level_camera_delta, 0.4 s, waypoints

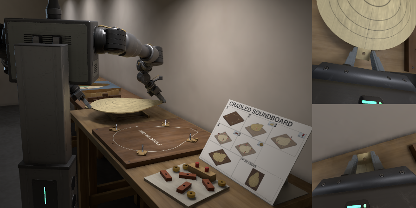R 60 497 2001, 61 74 27, 41 0 -91, 40. L -390 498 1795, 55 80 25, 42 0 -91, 40. Base. Camera 593, 1 26 97, 100 -4 0

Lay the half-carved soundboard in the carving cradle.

R497495498500500500490 L497495498500501500490 B500500500
